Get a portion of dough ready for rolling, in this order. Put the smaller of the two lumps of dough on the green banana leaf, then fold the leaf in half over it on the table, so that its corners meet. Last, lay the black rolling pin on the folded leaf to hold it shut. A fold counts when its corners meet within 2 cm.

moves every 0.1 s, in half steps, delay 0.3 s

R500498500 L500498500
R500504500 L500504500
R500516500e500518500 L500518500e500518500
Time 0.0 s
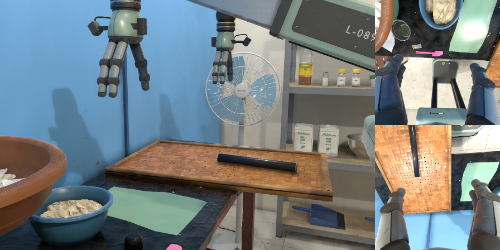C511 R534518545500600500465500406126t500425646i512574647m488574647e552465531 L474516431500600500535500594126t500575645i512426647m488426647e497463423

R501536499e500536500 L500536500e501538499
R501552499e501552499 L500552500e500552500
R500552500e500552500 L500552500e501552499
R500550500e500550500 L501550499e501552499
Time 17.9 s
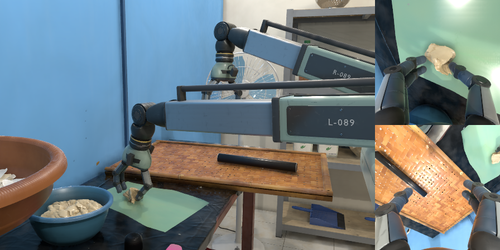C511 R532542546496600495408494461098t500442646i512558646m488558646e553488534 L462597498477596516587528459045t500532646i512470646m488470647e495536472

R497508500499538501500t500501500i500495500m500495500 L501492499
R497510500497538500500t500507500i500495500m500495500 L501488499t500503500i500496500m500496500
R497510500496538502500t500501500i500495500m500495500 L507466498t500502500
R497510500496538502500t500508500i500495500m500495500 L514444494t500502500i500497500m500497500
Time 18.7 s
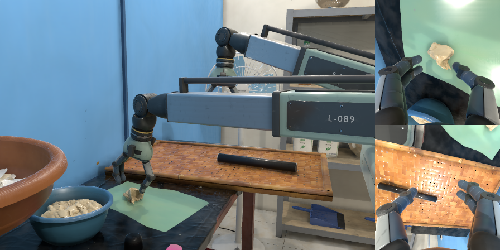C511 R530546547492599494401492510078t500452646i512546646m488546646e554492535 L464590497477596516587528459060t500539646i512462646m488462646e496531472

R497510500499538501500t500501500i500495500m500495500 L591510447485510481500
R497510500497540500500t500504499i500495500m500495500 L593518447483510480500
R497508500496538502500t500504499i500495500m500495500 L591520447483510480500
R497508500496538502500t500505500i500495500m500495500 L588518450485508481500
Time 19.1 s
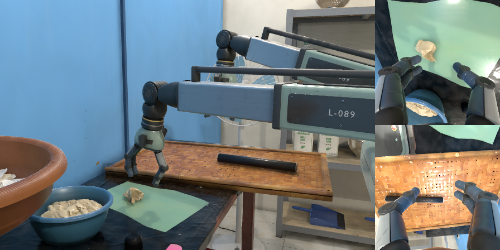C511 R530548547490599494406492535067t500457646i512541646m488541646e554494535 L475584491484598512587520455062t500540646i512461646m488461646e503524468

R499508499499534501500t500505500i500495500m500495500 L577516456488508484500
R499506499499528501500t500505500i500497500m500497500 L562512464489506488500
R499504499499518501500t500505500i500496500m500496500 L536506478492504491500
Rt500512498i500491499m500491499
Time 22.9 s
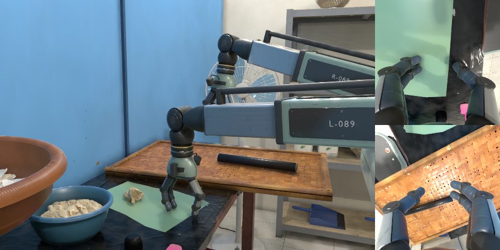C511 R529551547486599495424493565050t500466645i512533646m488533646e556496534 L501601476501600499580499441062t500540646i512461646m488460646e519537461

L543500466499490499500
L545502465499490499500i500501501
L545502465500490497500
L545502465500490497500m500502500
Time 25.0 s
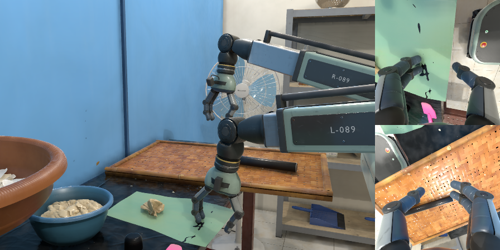C511 R529551547486599495424493565050t500466645i512533646m488533646e556496534 L521603461483598509587520455058t500537645i512462646m488462646e550539439

L492498503497500495500t500496500i500505500m500504500
L492496503495500490500t500495500
L490496505494500486500t500496500i500505500m500504500
L492496503492500485500t500496500i500505500m500504500
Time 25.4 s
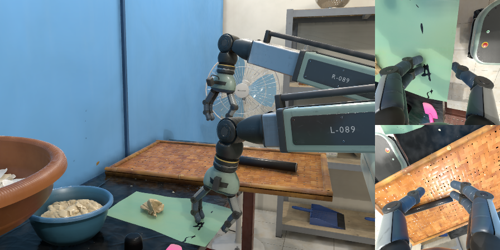C511 R529551547486599495424493565050t500466645i512533646m488533646e556496534 L520603462482598509587520455053t500535645i512464646m488465646e549539439

L490496505491500484500t500496500m500504500
L490496505491500484500t500496501i500505501m500504501
L490498505491500484500t500496501m500504501
L492498503491500484500t500495500i500509500m500509500
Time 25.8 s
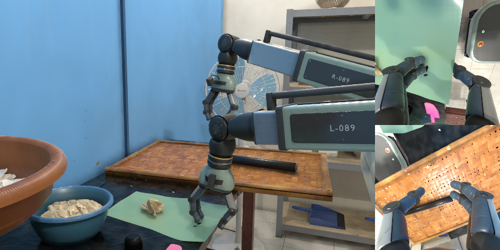C511 R529551547486599495424493565050t500466645i512533646m488533646e556496534 L519602462489599506588513455043t500530645i512469646m488469646e544538442

L492500503492500482500t500494500i500505500m500505500
L490500505492500482500t500494499i500505500m500505500
L490500505490500481500t500494500i500504501m500504501
L490500505490500481500t500495500i500504501m500504501
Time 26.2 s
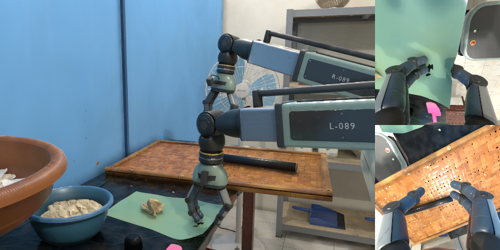C511 R529551547486599495424493565050t500466645i512533646m488533646e556496534 L517601463498600501589502454034t500525646i512474646m488475646e537537446

L490502505490500481500t500495500i500504500m500504500
L492502503490500481500t500495500i500505500m500505500
L493502502490500481500i500504500m500504500
L496498502491500484500t500496500i500504501m500504501
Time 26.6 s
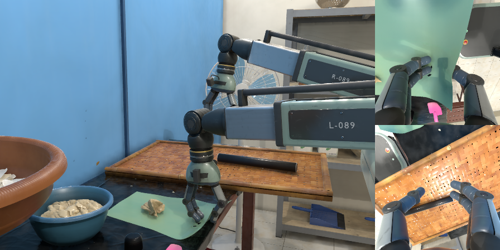C511 R529551547486599495424493565050t500466645i512533646m488533646e556496534 L516601464509599496589490455020t500519646i512481646m488481646e529537450

L497494500497500497500i500503501m500503501
L501488499506500514500t500497499i500501500m500501500
L503486497514500526500t500494498i500503499m500503499
L504484498517500534500
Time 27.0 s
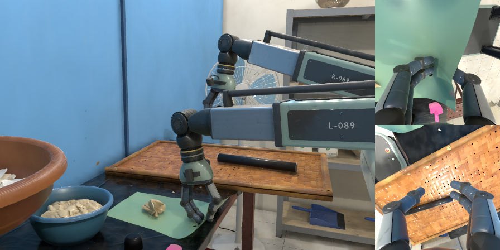C511 R529551547486599495424493565050t500466645i512533646m488533646e556496534 L515601464520597490587477456011t500514646i512486646m488487646e522538454

L504486498517500532500
L501488499514500526500
L501492499508500515500t500498500i500502500m500502500
L500496500
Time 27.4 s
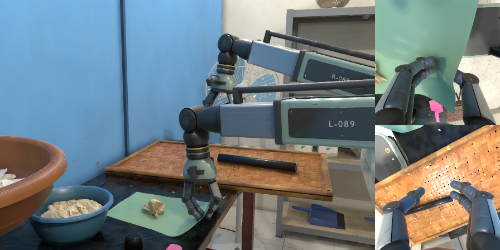C511 R529551547486599495424493565050t500466645i512533646m488533646e556496534 L515599464508600496589492455003t500509644i512488646m488489646e529535450

hold
Lt500498499i500502499m500502499
hold
Lm500502499
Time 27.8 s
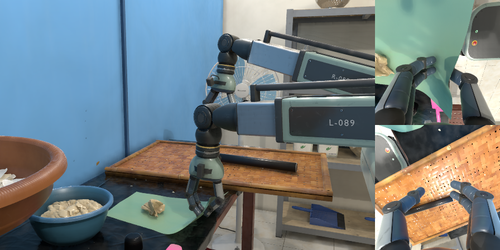C511 R529551547486599495424493565050t500466645i512533646m488533646e556496534 L515597464496600502589505454001t500508644i512490646m488490646e536534446

hold
R494502495499504499500t500501500i500499500m500499500 L500498497
R481510485493518499500t500505500i500497500m500497500 L501494496499502499500
R462522474487536499500t500501500i500499500m500499500 L501490493500504497500
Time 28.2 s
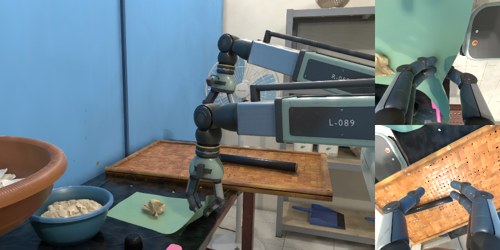C511 R529551547486599495424493565050t500466645i512533646m488533646e556496534 L515597464496600502589505454000t500507644i512491645m488491646e536534446

R444536461482552500500t500510498i500492499m500492499 L501488493498506496500
R434544454477562498500t500501500i500499500m500499500 L501484490497506495500
R428548449474568499500t500510498i500493499m500493499 L501482490495508493500
R428548446474570499500t500499501i500500501m500500501 L501478487495508490500
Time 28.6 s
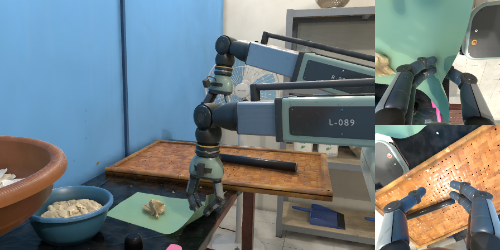C511 R526553545486599493431496573045t500469645i512531646m488531646e553498533 L515597464496600502588504454000t500507644i512491645m488491646e536533446

R428548446474570499500t500508498i500494499m500494499 L501478487495508490500
R428548446473570500500t500500501i500497501m500497501 L501478487495508490500
R426548447473572500500t500507499i500495499m500495499 L502478489494508492500
R429548447474572499500t500498502i500500501m500500501 L501476487494506492500
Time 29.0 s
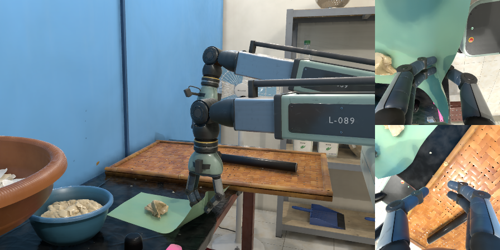C511 R513562536483597485466509594034t500475644i512527646m488527646e544506530 L515594462501600500586499449000t500507644i512491645m488491646e534531446

R429548447476570500500t500504499i500496499m500496499 L501476487494504492500
R429548447476570500500t500499501i500500501m500500501 L501478487494504492500
R428548446475570501500t500504499i500497499m500497499 L502482489495504493500
R431544449476568500500t500512497i500491498m500491498 L501484490495504493500
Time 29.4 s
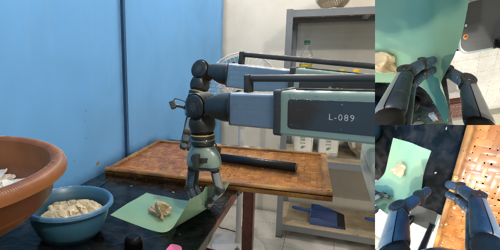C511 R500571526476594478510525596027t500479644i512523646m488523646e536515526 L516590460506600496584493445000t500507644i512491645m488492646e531528446

R442540454479560500500t500502500i500496500m500496500 L500486492
R454530464483546501500t500508497i500493498m500493498 L501488493498502496500
R475516480489528501500t500495503i500502502m500502502 L501492496
R490504491t500503500i500498500m500498500 L500496497499500499500
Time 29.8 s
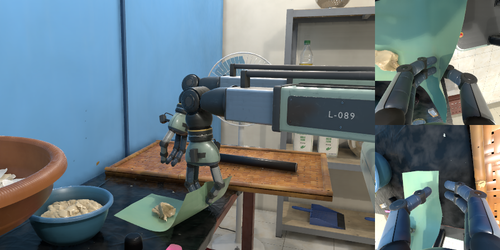C511 R486580516466591476549539578021t500482644i512520646m488520646e530524519 L516587458510599493582488444000t500507644i512491645m488492646e529525446

Rt500495503i500502502m500502502
Rt500497501
hold
R500502500 L503498500
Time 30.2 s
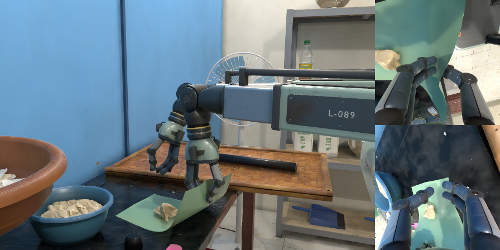C511 R480584511461589477565544562016t500484645i512517646m488517646e527528515 L516585457512599492581486443000t500507644i512491645m488492646e528524446

R498512493 L507498495
R495524488500502500500 L511498491
R493534481 L512498487
R493540478500504500500 L512498487
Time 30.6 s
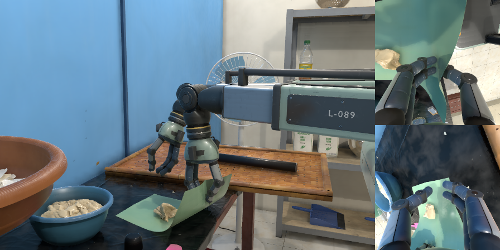C511 R480584511461589477565545562019t500481645i512518647m488518647e527529514 L516585457512599492581485443000t500507644i512491645m488492646e528524446

R493538478 L512498487
R495530482 L509498490
L507498493
R498506496
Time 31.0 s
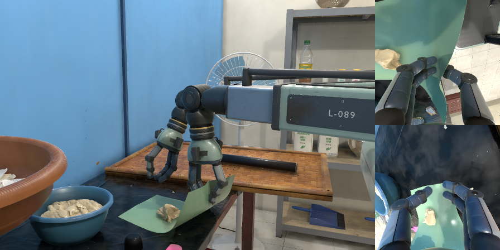C511 R479590508461589477565545561019t500481646i512518647m488518647e526533512 L518585455512599492581485443000t500507644i512491645m488492646e530524444

hold
hold
hold
R501510499
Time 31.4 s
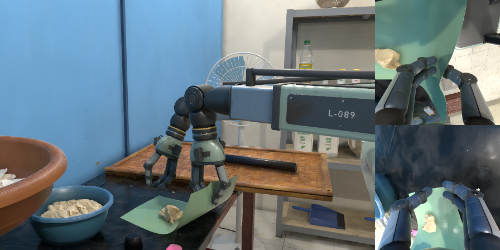C511 R479594506460589477566545561019t500481646i512518647m488518647e526537510 L519585453512599492581485443000t500507644i512491645m488492646e532524443

R501520496500502500500
R500526494
R498520496
R500512497
hold
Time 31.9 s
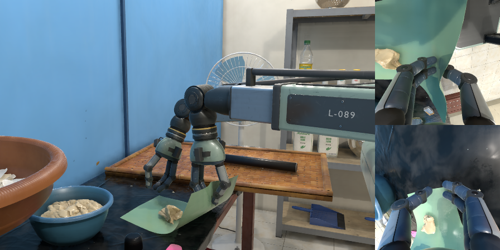C511 R479596506460589478566545560019t500481646i512518647m488518647e526539510 L519585453512599492581485443000t500507644i512491645m488492646e532524443

R500500500
hold
hold
hold
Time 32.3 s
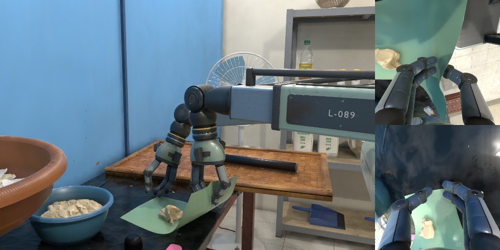C511 R478599505460589478566545560019t500481646i512518647m488518647e526541509 L519585453512599492581485443000t500507644i512491645m488492646e532524443

hold
R500502500
R500506500
R501508499
R501508499
R501508499
R499510499m500504501
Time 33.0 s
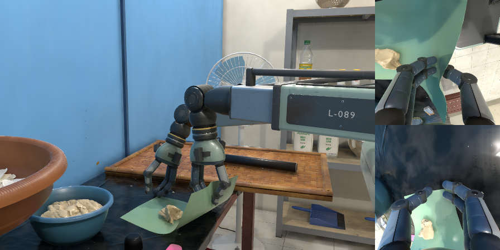C511 R478599505460589478566545560019t500481646i512518647m488517647e525541509 L519585453512599492581485443000t500507644i512491645m488492646e532524443

R499510499i500501500m500506502
Rm500507502
Ri500503501m500509503
Ri500504501m500510503
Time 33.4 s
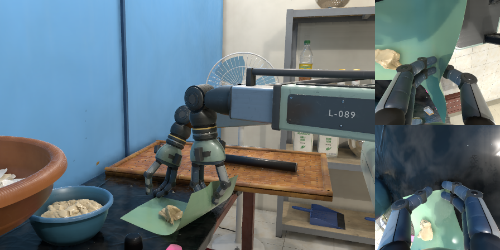C511 R479600505460589478566545560016t500481646i512516646m488513645e526542509 L519585453512599492581485443000t500507644i512491645m488492646e532524443

Rm500511504
Ri500505501m500512504
Rm500513504
Ri500505502m500514505 L496498502
Ri500505502m500514505 L482490511498502496500
Rm500515505 L466482520498504490500
Ri500505502m500516505 L444474536496504483500
L429470544492502479500t500499500
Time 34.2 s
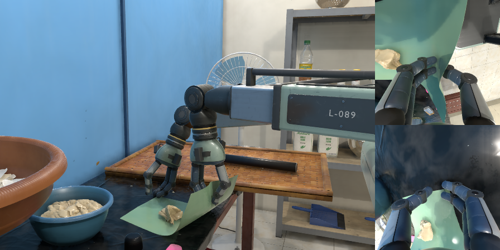C511 R478600505460589478566545560017t500481646i512517646m488514645e525542509 L519585453512599492581485443000t500507644i512491645m488492646e532524443

Rm500517505 L419476554487500475500
Rm500518505 L418486558487496475500
L418504561489494482500
Rm500519505 L421518558494492492500
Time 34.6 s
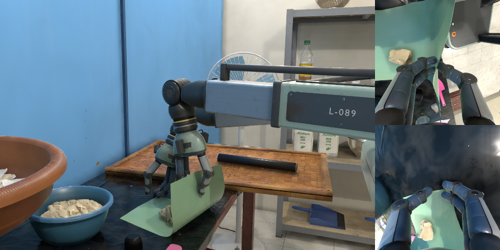C511 R478600505460589478566545560018t500481646i512518646m488515646e525542509 L509580460522597488578475442000t500506644i512491645m488492645e518522450

L428536556502492504500
Rm500520505 L435548549508492515500
Rm500521505 L446556543512494519500
L455554535514496520500i500501500m500501500
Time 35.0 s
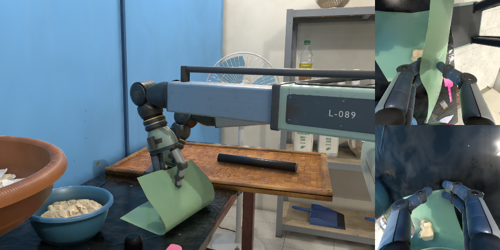C511 R478600505460589478566545560018t500481646i512518647m488515646e525542509 L495581470533593483577464447000t500506644i512491645m488492645e497524465

Ri500505501m500522504 L469542523515498519500t500501500
L480524514514498518500t500504501i500498501m500498501
Rm500523505 L489508506514498515500t500507501i500497501m500496501
Rm500523505 L493502505514498515500t500509501i500494501m500493501
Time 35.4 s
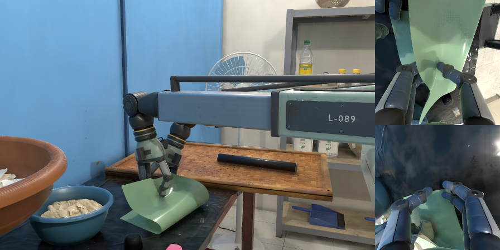C511 R478600505460589478566545560018t500481646i512518647m488515646e525542509 L485591478523597491582476448000t500507644i512491646m488491646e491530469

Rm500523505 L496498502514498515500t500509501i500494500m500494500
Rm500524505 L496496502512498514500t500507500i500494500m500494500
Ri500504501 L496496502512500514500t500504500
Rm500525505 L495496503512500514500t500504500i500495500m500495500
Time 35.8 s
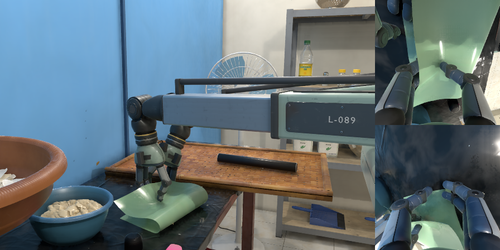C511 R478600505460589478566545560019t500481646i512519647m488516646e525542509 L482594479513599499584488448010t500514645i512487647m488487647e494532466

Ri500503501 L495498503512500514500
L495498503512498514500t500505500i500494500m500494500
Rm500526505 L495498503512498514500i500496500m500496500
L496498502512498514500t500505500i500495500m500495500
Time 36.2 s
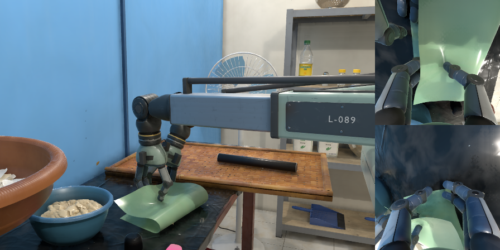C511 R478600505460589478566545560019t500481646i512519647m488516646e525542509 L481593480504600507585500447021t500520645i512481646m488481647e498531462

Rm500527505 L495498503509500511500t500504500i500496500m500496500
Ri500502501 L495500503506502511500t500506500i500494500m500494500
Rm500527505 L495502503503502508500
L496502504503502508500t500505500i500495500m500495500
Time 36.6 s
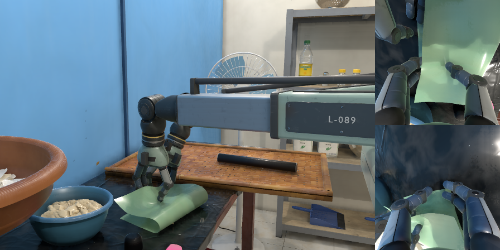C511 R478600505460589478566545560019t500481646i512519647m488516646e525542509 L481593481496599514585511449032t500525645i512476647m488476647e503531458

Rm500528505 L496500504503502508500t500504500i500496500m500496500
Ri500501501 L495500503503502508500t500505500i500495500m500495500
L495502503503500508500t500504500i500496500m500496500
Ri500501500m500529505 L495502503502500510500t500505500i500495500m500495500
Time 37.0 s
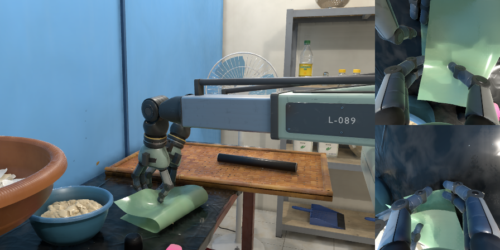C511 R478600505460589478566545560019t500481646i512519647m488517646e525542509 L480593481491598517584517448043t500531645i512470647m488470647e505531456

L496502504503502508500
Ri500501500 L496500504502502507500
Ri500499500 Lt500501500i500499500
Rm500529504
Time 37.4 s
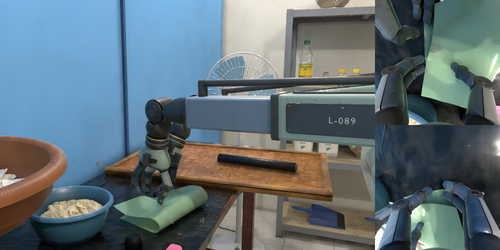C511 R478600505460589478566545560020t500481646i512519647m488517646e525542509 L479593482485597519582523448053t500536645i512466647m488466647e507532456

Rm500530504
Ri500499499
hold
hold
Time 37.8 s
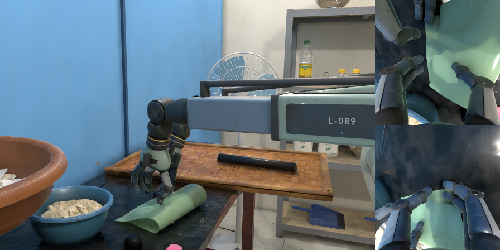C511 R478600505460589478566545560019t500481646i512518647m488517646e525542509 L478593482483597520581525448055t500537645i512464647m488464647e509532456

Rm500530504
hold
L499502501
hold
Rm500531504
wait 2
L499506504503498500500
L500512508504496498500t500501500i500499500
L499520513507496498500
L498522514507496498500
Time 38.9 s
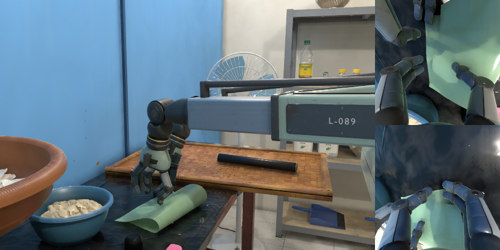C511 R478600505460589478566545560019t500481646i512518646m488518646e525542509 L478593482483597520581525448055t500537645i512464647m488464647e509533456

Rm500531504 L498522511504496498500
L499518507m500499500
L499516504
L497512503
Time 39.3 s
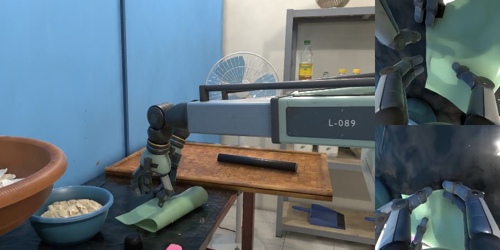C511 R478600505460589478566545560019t500481646i512518646m488518646e525542509 L478596484483596523583526450056t500538645i512464647m488464647e508535456

L497506500501492501500
Rm500531504 L497506497506484503500t500501501
L497504495509480502500
L495504493507476501500t500502501
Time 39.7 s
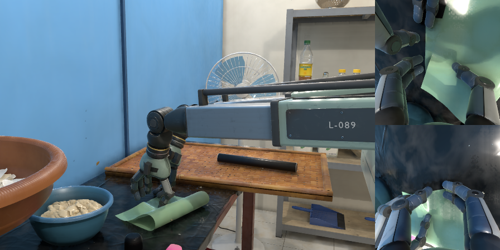C511 R478599505460589478566545560020t500481646i512518646m488518647e525542509 L478599485484596523584526451056t500537645i512464647m488464647e508538457

L495506493506470500500
L494506492501464499500t500503501i500499500m500499500
L494508492500460497500t500504501
Rm500530504 L494508492500458497500
